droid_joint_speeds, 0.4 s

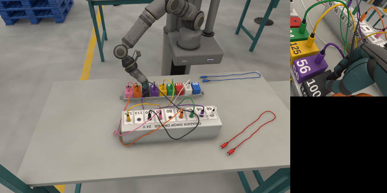R joints 50 48 -10 83 48 72 -106, 376 -291 83, -14 24 -96, 87 50 0, 11, tips 13 22 105, 12 56 105, 5 36 63. Torso joints 583. Base. Camera 1086 -338 748, -69 4 -72, 7 100 -1

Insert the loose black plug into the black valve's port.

[-0.07, 0.02, -0.03, -0.07, -0.07, 0.00, 0.10, 0.90, 0.001, 0.005, 0.000, 0.002, -0.007, -0.001, 0.001, 0.002, -0.001, 0.000, 0.000, 0.000, 0.000]
